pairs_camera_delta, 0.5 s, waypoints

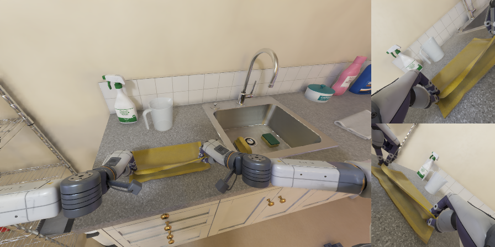R 68 137 569, -28 45 85, -54 -80 25, 0, tips 15 38 126, 26 50 126, 7 50 127, -10 43 56, -22 42 51. L -197 168 520, 1 55 83, -4 83 -55, 0, tips 14 -37 126, 24 -50 126, 8 -51 127, -10 -43 56, -22 -42 51. Base. Head -11 39. Camera 507, 0 -78 -63

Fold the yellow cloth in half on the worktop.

R: position x=+0 y=+0 z=+0 grip=+33 thumb thumb_x=+0 thumb_y=-16 thumb_z=-2 index index_x=-1 index_y=+22 index_z=+0 middle middle_x=-1 middle_y=+23 middle_z=-2 ring ring_x=+0 ring_y=-2 ring_z=+9 little little_x=+1 little_y=-3 little_z=+9 | L: position x=+0 y=+0 z=+0 grip=+34 thumb thumb_x=+1 thumb_y=+17 thumb_z=-2 index index_x=-1 index_y=-22 index_z=+0 middle middle_x=-2 middle_y=-22 middle_z=-2 ring ring_x=+0 ring_y=+3 ring_z=+10 little little_x=+1 little_y=+2 little_z=+7
